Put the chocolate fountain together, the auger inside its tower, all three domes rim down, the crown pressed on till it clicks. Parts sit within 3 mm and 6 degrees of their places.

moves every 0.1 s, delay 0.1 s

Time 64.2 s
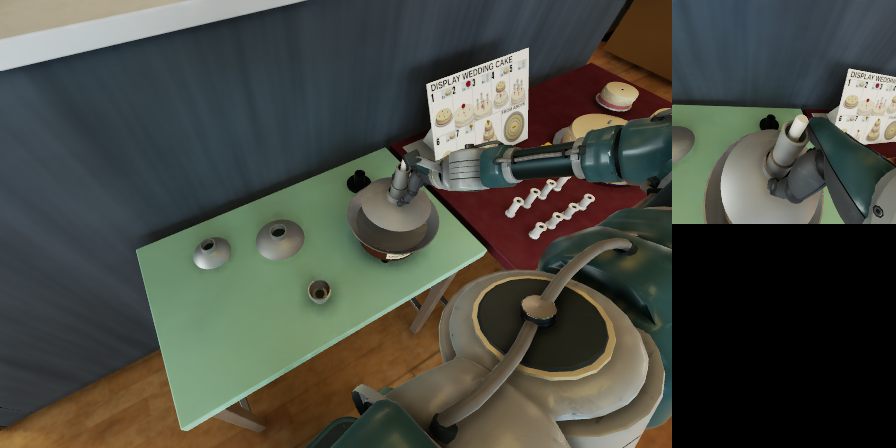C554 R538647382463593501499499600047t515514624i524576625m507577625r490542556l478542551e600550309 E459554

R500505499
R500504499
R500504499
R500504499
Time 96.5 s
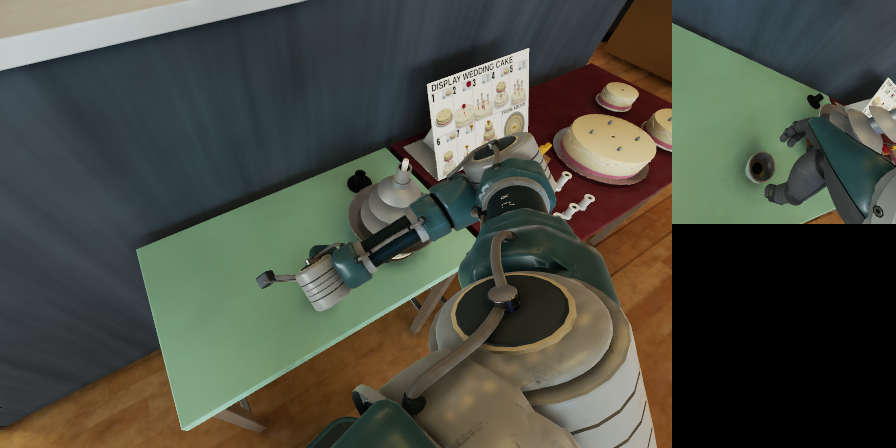C554 R491673335500600499499501600067t515506624i524588625m506588625r490541566l478539559e561585333 E459554

R500512499
hold
R500499499
hold
hold
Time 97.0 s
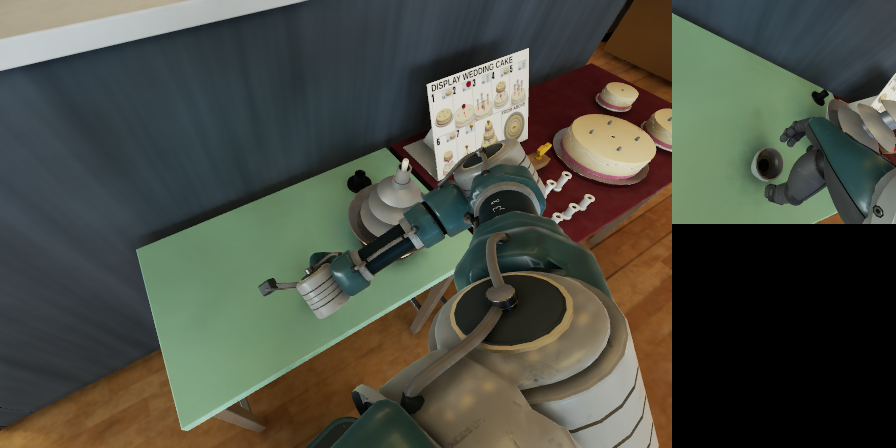C554 R491676335500600499499501600067t515506624i524588625m506588625r490541566l478539559e560586333 E459554

R498508499
R497517500
R498519499
R499515499t500503500i500497500m500497500
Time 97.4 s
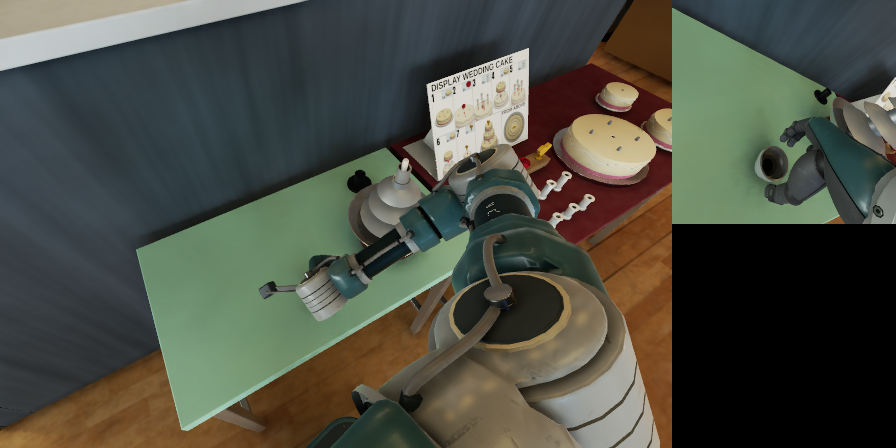C554 R491682336500600499499501600067t515506624i524588625m506588625r490541566l478539559e558589332 E459554

R500510499t500509500i500492500m500492500
R500505499t500512500i500488500m500488500
Rt500511500i500488500m500488500
Rt500501500i500499500m500497500
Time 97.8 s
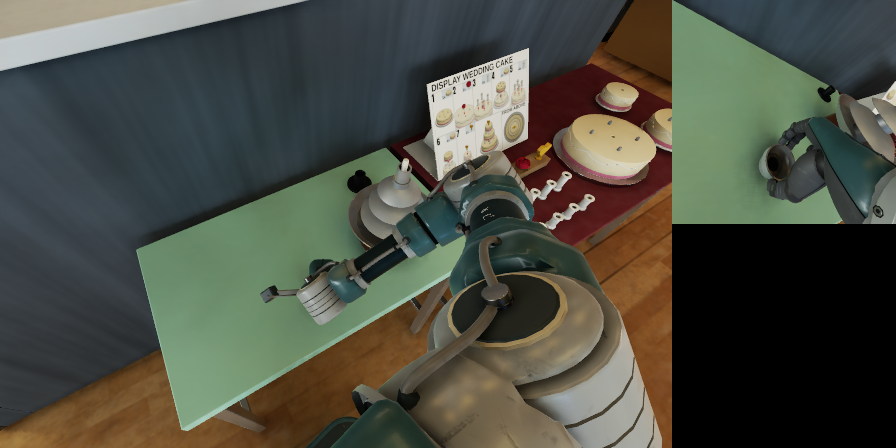C554 R491685336500600500499500600050t515513625i524578626m506579626r490541566l478539559e557591332 E459554

Rt500508499i499498499m500498499r500500499l501500499
Rt501518497i499494499m500495498r500500497l501500497
Rt502524495i499490498m500490497
Rt502522496r500500497l501500497
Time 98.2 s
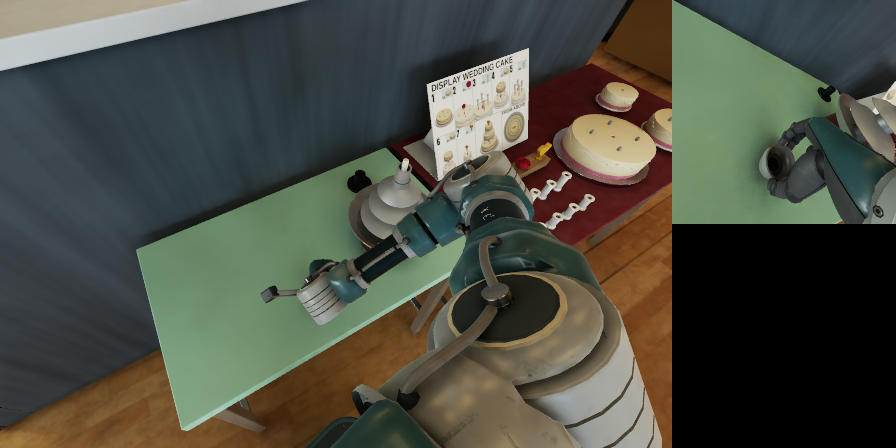C554 R491685336500600499499501600049t515515624i524579625m506579625r490540564l479539557e558591332 E459554

R500498499t502523496i499486498m500487497r500500497
R500489499r500500497l501501498
R500478499r500500497l500500498
R502466501e510481505
